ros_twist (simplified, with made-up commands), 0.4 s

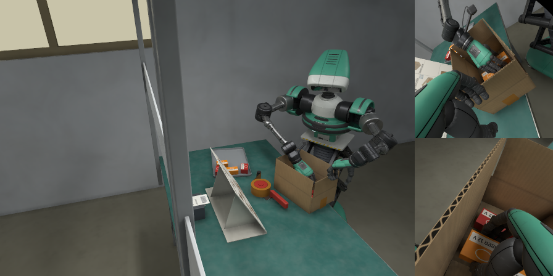R 455 119 61, -32 0 -95, 26 96 -9, 40, tips 15 18 125, 21 73 126, 4 73 125, -12 73 122, -27 71 109. L 567 322 218, 1 0 -100, 25 97 0, 40, tips 15 -19 124, 21 -74 126, 4 -74 125, -12 -75 121, -27 -77 110. Base. Camera 1767 699 1021, -62 -64 -45, -70 71 -5

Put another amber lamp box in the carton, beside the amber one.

right_twist: {linear: {x: -0.001, y: 0.000, z: -0.059}, angular: {x: 0.00, y: 0.00, z: 0.00}}
right_gripper: {position: 0.026}
right_thumb: {thumb_x: 0.000, thumb_y: 0.000, thumb_z: 0.000}
right_index: {index_x: 0.000, index_y: 0.000, index_z: 0.000}
right_middle: {middle_x: 0.000, middle_y: 0.000, middle_z: 0.000}
right_ring: {ring_x: 0.000, ring_y: 0.000, ring_z: 0.000}
right_little: {little_x: 0.000, little_y: 0.003, little_z: 0.000}
left_twist: {linear: {x: 0.000, y: 0.000, z: 0.000}, angular: {x: 0.00, y: 0.00, z: 0.00}}
left_gripper: {position: 0.040}
left_thumb: {thumb_x: 0.000, thumb_y: 0.000, thumb_z: 0.000}
left_index: {index_x: 0.000, index_y: 0.000, index_z: 0.000}
left_middle: {middle_x: 0.000, middle_y: 0.000, middle_z: 0.000}
left_ring: {ring_x: 0.000, ring_y: 0.000, ring_z: 0.000}
left_little: {little_x: 0.000, little_y: 0.000, little_z: 0.000}
cmd_vel: {linear: {x: 0.000, y: 0.000}, angular: {z: 0.000}}
